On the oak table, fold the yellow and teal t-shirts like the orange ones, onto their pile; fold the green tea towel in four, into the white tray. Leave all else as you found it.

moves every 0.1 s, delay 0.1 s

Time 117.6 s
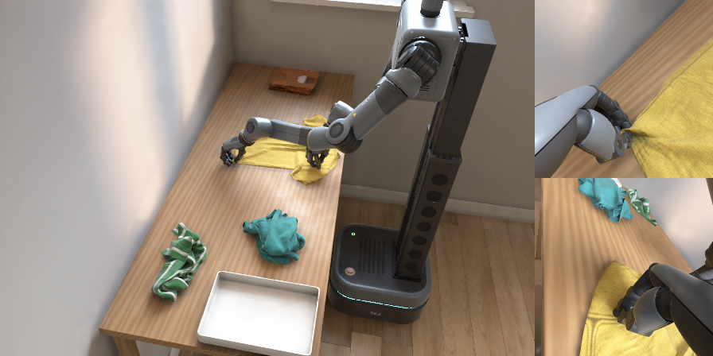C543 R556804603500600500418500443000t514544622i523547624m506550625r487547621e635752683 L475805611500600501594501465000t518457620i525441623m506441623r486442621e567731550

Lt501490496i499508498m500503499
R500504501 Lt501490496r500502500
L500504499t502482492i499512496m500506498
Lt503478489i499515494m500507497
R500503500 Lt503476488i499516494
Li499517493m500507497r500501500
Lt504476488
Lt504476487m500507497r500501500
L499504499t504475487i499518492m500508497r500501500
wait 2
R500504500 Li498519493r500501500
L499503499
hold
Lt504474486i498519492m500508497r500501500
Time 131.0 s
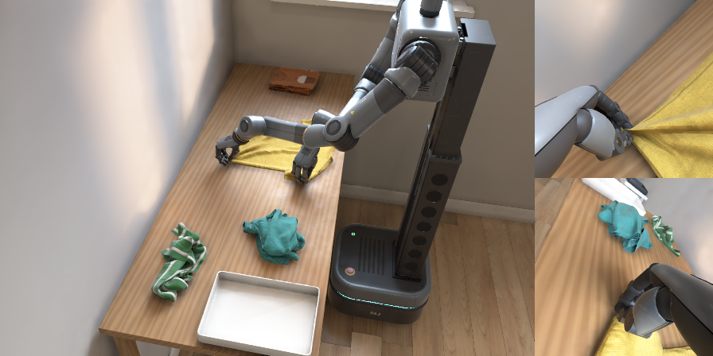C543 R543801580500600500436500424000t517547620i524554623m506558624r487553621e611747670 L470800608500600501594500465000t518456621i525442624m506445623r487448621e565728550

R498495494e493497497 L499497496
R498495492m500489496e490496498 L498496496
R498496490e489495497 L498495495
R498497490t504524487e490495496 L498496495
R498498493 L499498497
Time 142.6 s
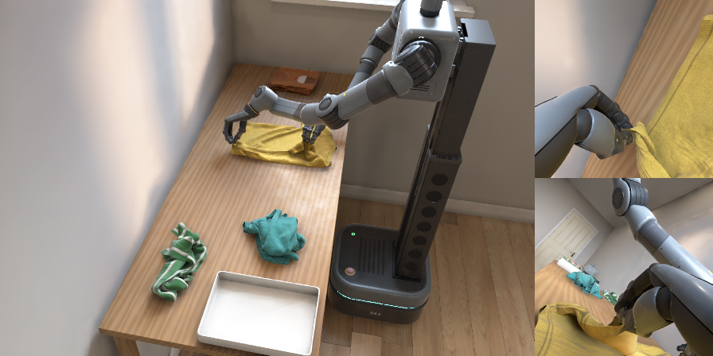C543 R550791624464565433469424443000t517547620i524554623m506558624r487551621e626732723 L474795631485590459594500465000t518455622i525442625m506447623r487450621e561726576

L500501501
hold
L500500500
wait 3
R501503504502500499500 L500502501
R502506508505500497500 L500504502
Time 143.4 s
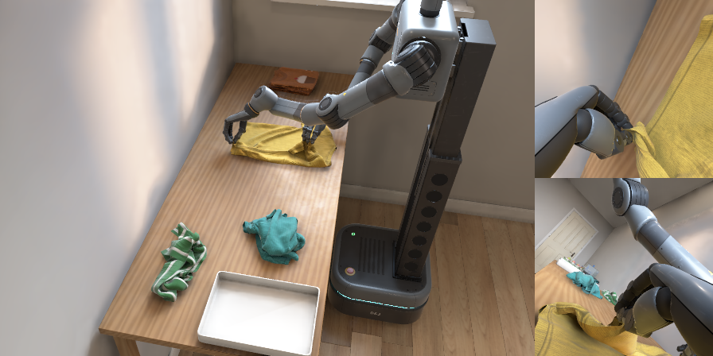C543 R550791624464564433469424443000t517547620i524554623m506558624r487551621e626732723 L474796631485590459594500465000t518455622i525442625m506447623r487450621e561726577

R503507510506500497500 L501504504
R503507511506500497500 L501504504
R503507510506499497500 L501504503
R502507510506499496500 L501504503
R502507510506500496500 L500504503500499500500
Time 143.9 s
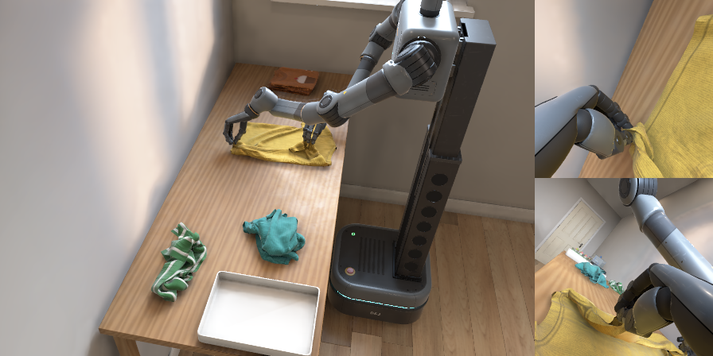C543 R552795630468574440466432435000t517547620i524554623m506558624r487551621e626728727 L474798633485590459594500465000t518455622i525442625m506447623r487450621e562725580

R502507509506500497500 L500504503
R502504506
hold
hold
hold
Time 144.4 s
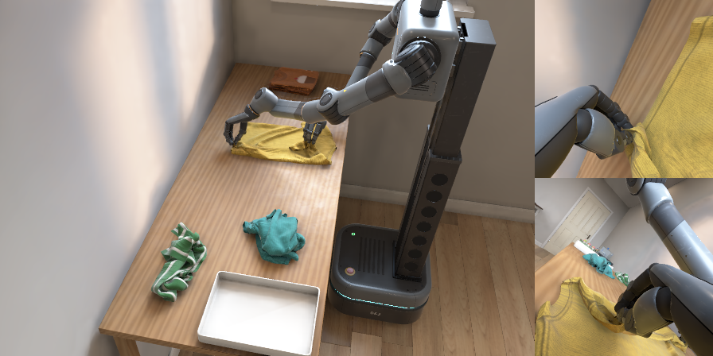C543 R553797633471578445463438431000t517547620i524554623m506558624r487551621e626727728 L474799634485590459594500466000t518455622i525442625m506447623r487450621e562725582

hold
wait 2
Rt504520490i499486494m500491496r500502500 Lt503476487i498519492m500506497r500498500
Rt501502498i500499498m500500498r499509500 Lt501494496i500507496m500496499r499492500
Rt500481503i501513501m500511500r498517501 Lt499515501i501492499m500487500r498481500
Rt499474504i501514501m500514500r498519500 Lt499523502i501487500m500483501
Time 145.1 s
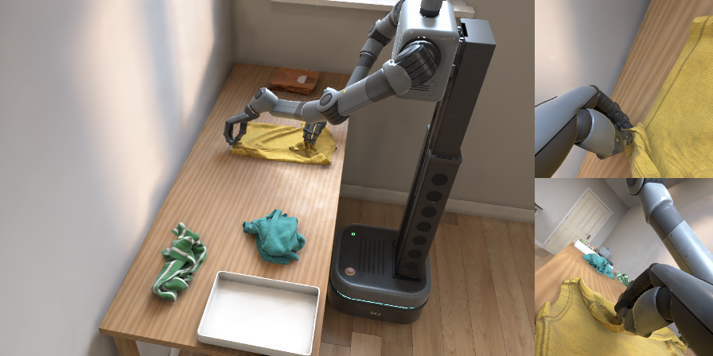C543 R552797633471578445463438431000t517547620i524555624m506558624r487554621e625727728 L474799634485590459594500466000t518456621i525441625m506446623r487448621e562725582

Rt500475504i501515502m500514501r499512499 Lt499526503i501485501m500483502r499490500
Rt500487501m500507501r499506499 Lt499514501i501491500m500492501r499493500
Rt500496500m500502500 Lt500504500i500497500
Ri500501500
Li500501500
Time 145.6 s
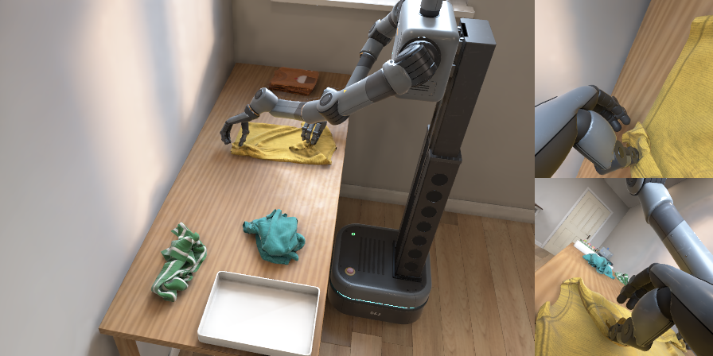C543 R552797633471578445463438431035t517521624i526572625m506573625r485572621e625727728 L474799633485590459594500466036t517479623i526427625m506427625r485428621e562725582

Rt500501500
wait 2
R502489509503503498500t500499500i500502500m500501500r500501500 L499488506502500499500t500501500i500499500m500499500r500499500
R504479518506507496500t500498500m500502500r500502500 L498477511505501498500t500502500i500498500r500498500
R505477522507509495500 L499474508506501498500
R505479523507510494500t500498500i500501500 L503476499506501498500m500499500
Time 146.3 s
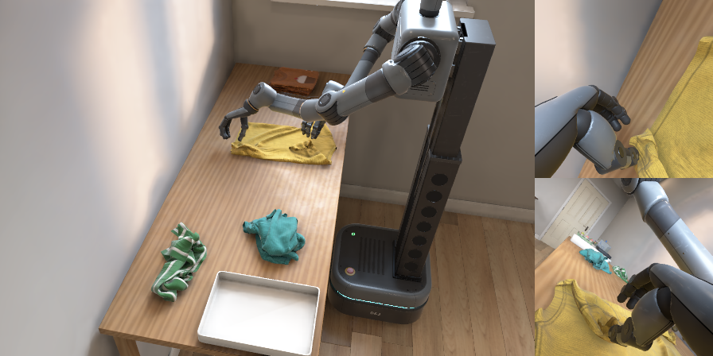C543 R553792638471583452456444430037t517520624i526573625m506574624r485574621e630724732 L473793637487592464594500465037t517480623i526427624m506427625r485426621e561724581

R503481523507511494500r500501500 L507478491507502497500
R501483523507512493500i500501500m500501500r500501500 L511479484507503497500t500501500i500499500m500499500r500499500e499504458
R499485523507512493500 L515481479507503497500m500499500
R498486524508512493500t500499500i500501500r500501500 L518482476507503497500t500501500i500499500m500499500
R497487524508512493500 L520484474507502496500
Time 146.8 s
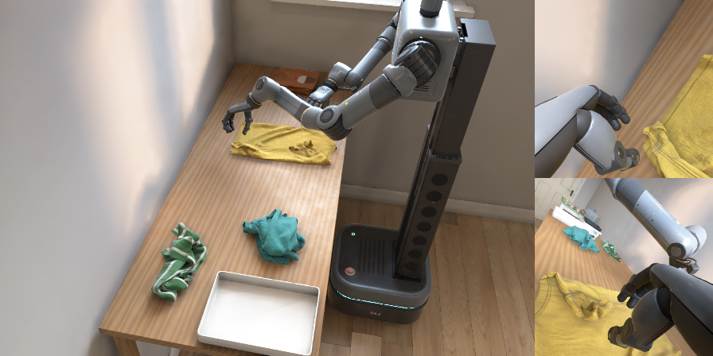C543 R554783652473592470435460435039t517519624i526575625m506575624r485575621e646720735 L479782630490597476592500461039t517481623i526425625m506425625r485425621e561726562

R496489524507512493500t500499500i500501500m500501500r500501500 L521485474506502496500t500501500i500499500m500499500r500499500
R496490525506512493500 L520487475506503497500
R495492525506511494500 L519490476505503497500
R494493526505511494500 L519491475504503497500
R493493526503511494500t500499500i500501500 L519491476503504497500
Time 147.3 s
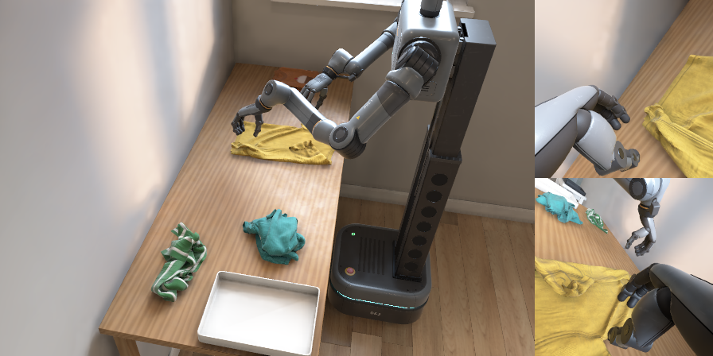C543 R552777666480597487418476447041t517518624i526575625m506576625r485576621e652718735 L490774617494599488590500456041t517482623i526424625m506424625r485424621e569728541

R491494526502511494500 L519492476503505498500
R489495527503511494500 L519492475503504498500e516490467
R488495528503510494500 L520493474503504498500
R487495528503510494500r500501500 L521493474503504497500
R485496528503511494500 L521494473503504497500
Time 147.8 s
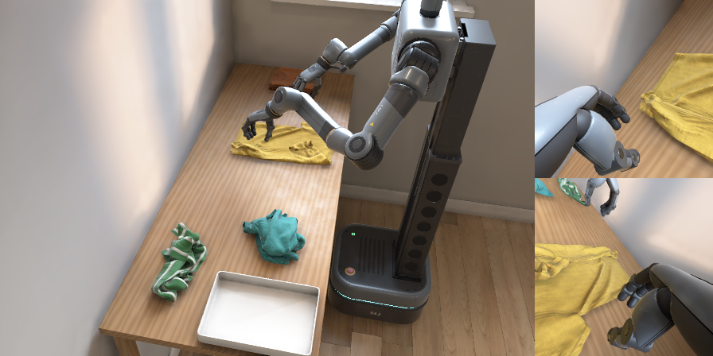C543 R546774681490599494407488464042t517517624i526576625m506576625r485576621e650714738 L502770603496600494586500449041t517482623i526424625m506424625r485424621e578724523

R484496528503511494500 L522495473503504498500
R483497528503510494500 L523497472503505498500
R484498526502510494500 L522498473502504498500
R490499517 L513499483501502498500
R496500506501502499500 L504500494
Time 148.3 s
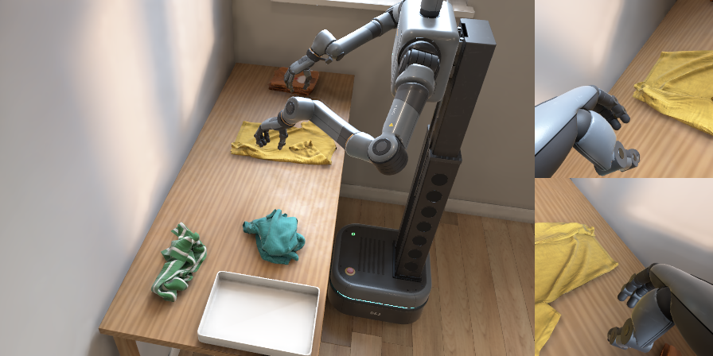C543 R538773696500600499402500483042t517517624i526576625m506576625r485577621e643712740 L513768589499600499582500443041t517482623i526424625m506424625r485424621e591715507

hold
L500501500500500500500
L500500500
hold
hold
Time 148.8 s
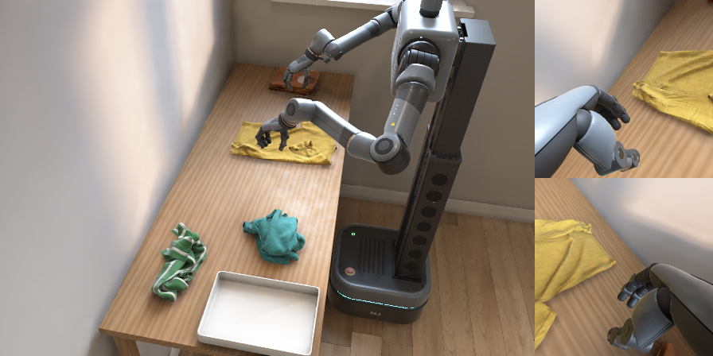C543 R538773696500600500401500483042t517517624i526576625m506576625r485577621e642712740 L514768589500600500582500442041t517482623i526424625m506424625r485424621e592713506

hold
L491507505500501500500t500499500m500501500r500502500
L482513509500502500500t501492499i500504499m500502499r500504500
L478514511500502500500t500496500i500504500m500504500
L478514511t500492500i500504500m500503500r500505500
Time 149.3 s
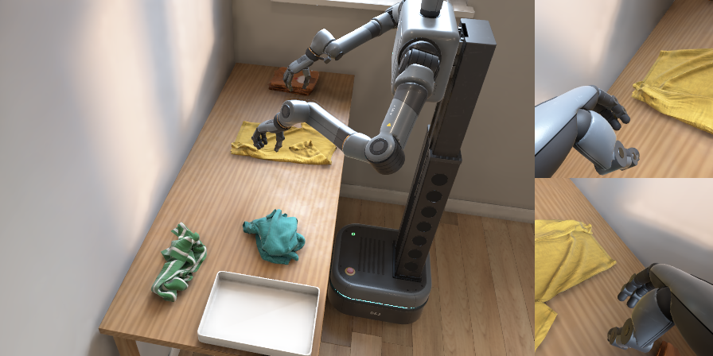C543 R538773696500600500401500483042t517517624i526576625m506576625r485577621e642712740 L509771591500600500581500441036t517478623i526426624m506425624r485427621e589715509

L479514511500502500500t500501501i500500501m500501501r500502500
L480514511t500498500i500504500m500505500r500504500
L480515511500502501500t500499500
L479515512500502501500t500493499i500504499m500502499r500504500
L480515512500502500500t501482496i499509498m500504499r500503500
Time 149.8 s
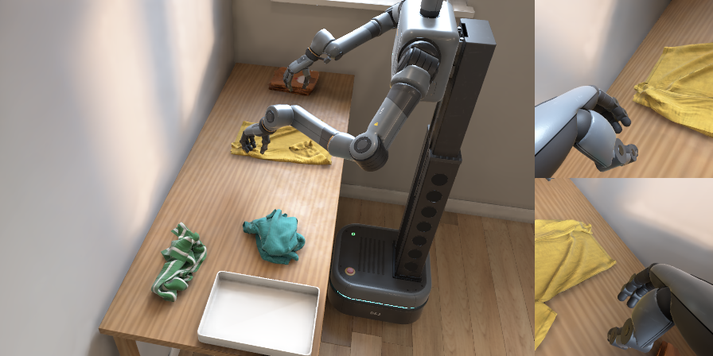C543 R538773696500600500401500483042t517517624i526576625m506576625r485577621e642712740 L497780597500600500579500438027t517475623i526431624m506432624r486432621e580721518

L480514512t500498500i500503500m500505500r500504500
L481515512500502500500t500501501i500502501m500504500
L481515512t499505502i500501501m500504500r500503500
L480516512i500499500m500500501
L478516513t501491498i500505499m500503500r500502500
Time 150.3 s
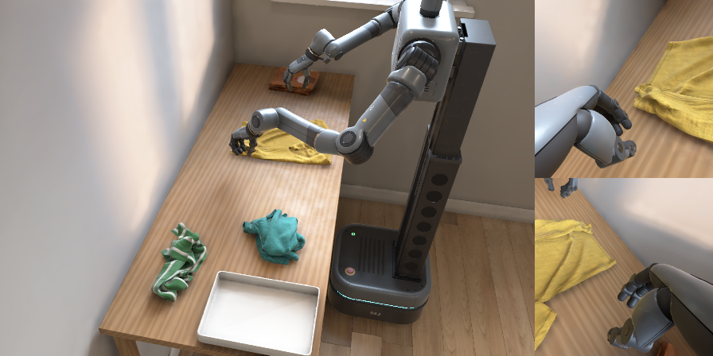C543 R538773696500600500401500483042t517517624i526576625m506576625r485577621e642712740 L485789605501600499577499436016t517469623i525436624m506437624r486437621e570724532

L477518513t500500501i500501500m500499500
L477519513t501494498i500504499m500502499r500502500
L480517514t499502501i500499501m500502500
L484514515t500499500m500501500
L491510515t500493498i500503499m500502499
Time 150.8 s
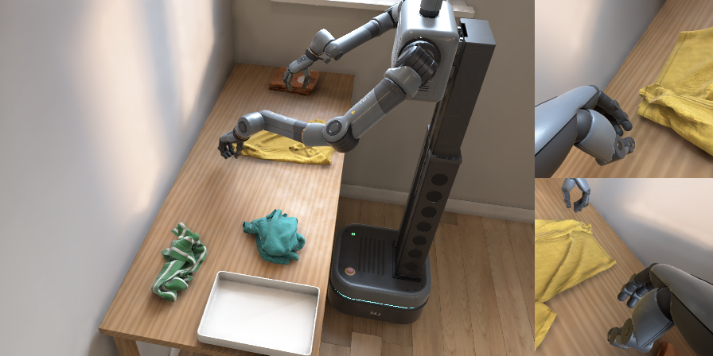C543 R538773696500600500401500483042t517517624i526576625m506576625r485577621e642712740 L474798611501600499577499436010t517465623i525438624m506439624r486439621e564725545

L498506517t500501500i500501500m500500501
L503502522t501495499i500504499m500502500
L505501527t500505502i500499501m500500501
L505501529t500499500i500501500m500501500
L506501530t499505501i500499500
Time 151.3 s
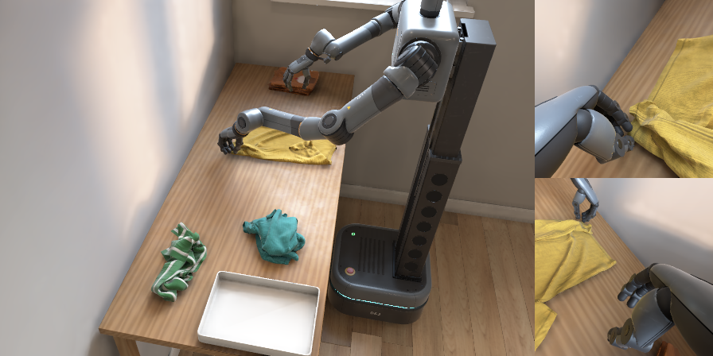C543 R538773696500600500401500483042t517517624i526576625m506576625r485577621e642712740 L474800623500600499577499436007t517463623i525440624m506440625r486439621e561726556

L506502532
L507502533
L506502532i500500501
L506501527500501500500
L505498517
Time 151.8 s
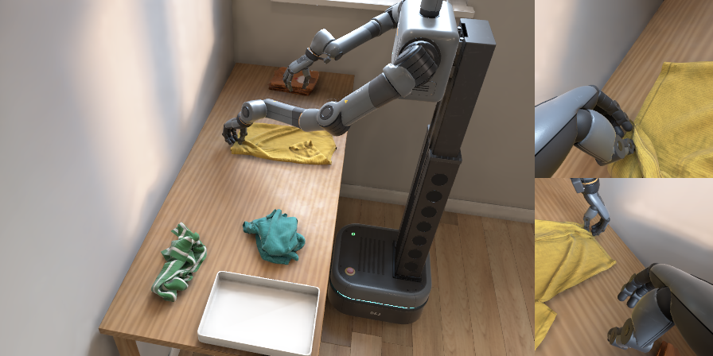C543 R538773696500600500401500483042t517517624i526576625m506576625r485577621e642712740 L477801640500600499577499436011t517467623i525440625m506440625r486439621e561727569

L506493507501502500500e499498495
L512485500501504500500e500500479
L518478496500505500500
L522477495500505500500
L523482495500505500500
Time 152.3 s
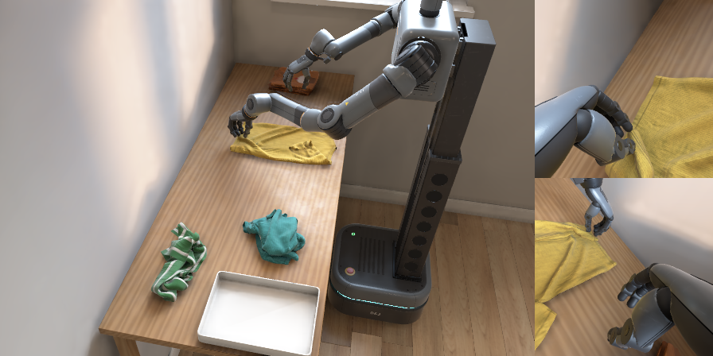C543 R538773696500600500401500483042t517517624i526576625m506576625r485577621e642712740 L483794643500600500572500431011t517467623i525440625m506440625r486439621e561727564

L523490495500507500500
R500500501 L521495494500508499500
L521497492500508499500
L521498490500508500500
L522498488500508500500
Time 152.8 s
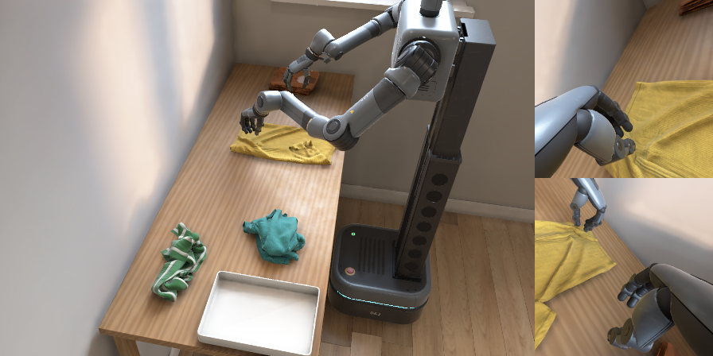C543 R538773696500600500401500483042t517517624i526576625m506576625r485577621e642712740 L495789639499600500563500422011t517467623i525440625m506440625r486439621e565729551

L522498486500508499500
L523498485500508499500
L523499484500508500500
L522499483500508500500
L523499481500508499500e506490474
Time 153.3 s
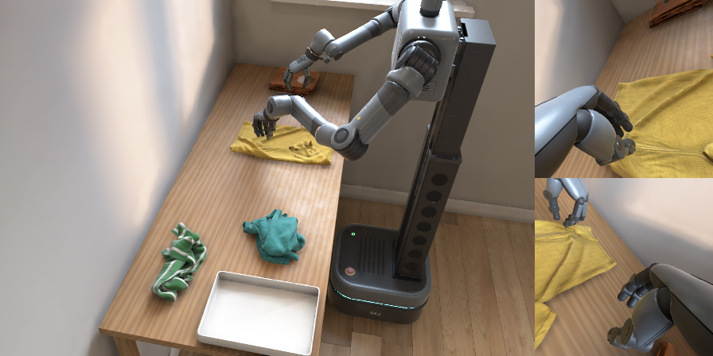C543 R538773696500600500401500483042t517517624i526576625m506576625r485577621e642712740 L508788631499600500550500414011t517467623i525440625m506440625r486439621e570728539

L524499479500508499500
L524499478500508500500
L525500477500508499500
L523499479500508499500
L515500487
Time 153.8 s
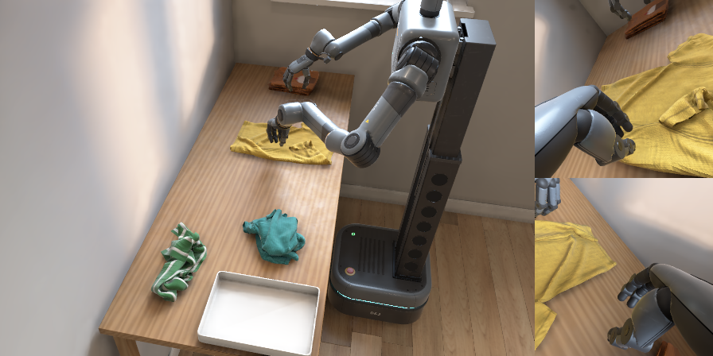C543 R538773696500600500401500483042t517517624i526576625m506576625r485577621e642712740 L521788620500600500537500407011t517467623i525440625m506440625r486439621e575723524

hold
L500500500
hold
hold
hold
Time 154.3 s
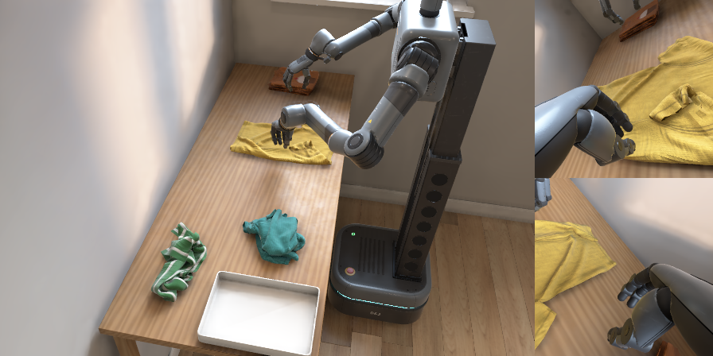C543 R538773696500600500401500483042t517517624i526576625m506576625r485577621e642712740 L524788618500600500534500406011t517467623i525440625m506440625r486439621e577720521

L511509498500503500500
L520517497500506500500
L523519497500507500500
L521517498500507500500
L519515500499506500500
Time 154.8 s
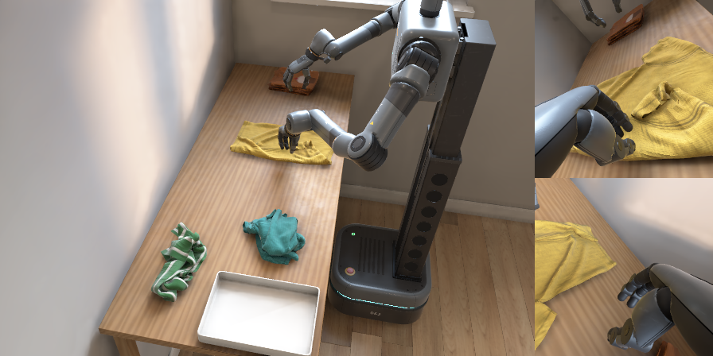C543 R538773696500600500401500483042t517517624i526576625m506576625r485577621e642712740 L531794617500600500527500404011t517467623i525440625m506440625r486439621e580721519

L515512501500506500500
L511509503500506500500
L507506505500504500500
L506503511500502499500
L506502517
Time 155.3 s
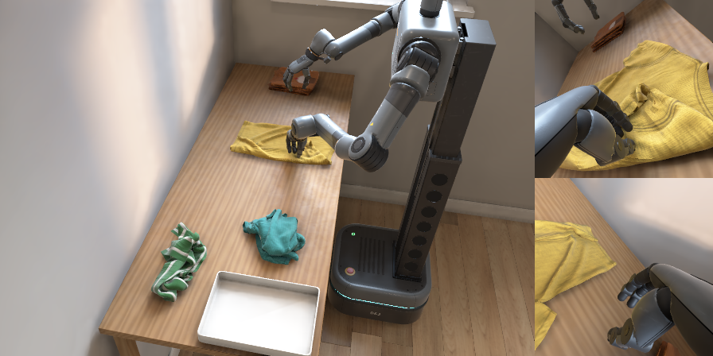C543 R538773696500600500401500483042t517517624i526576625m506576625r485577621e642712740 L538800619500600500517500402011t517467623i525440625m506440625r486439621e581723520

L506502523
L506501526
L507501526
L507501525
L506501523
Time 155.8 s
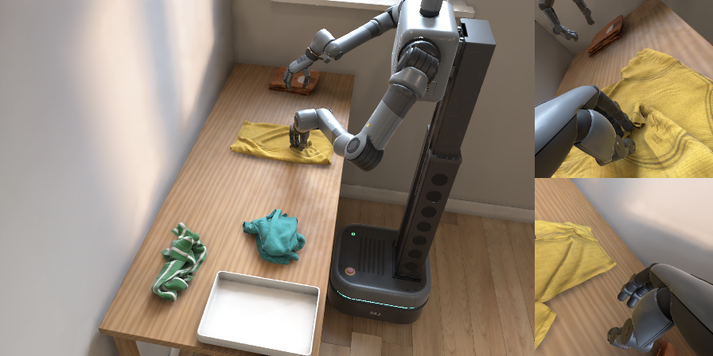C543 R538773696500600500401500483042t517517624i526576625m506576625r485577621e642712740 L542801633500600500517500401011t517467623i525440625m506440625r486439621e579730530

L506501523
L506501523
L506501523
L506500523
L506500522
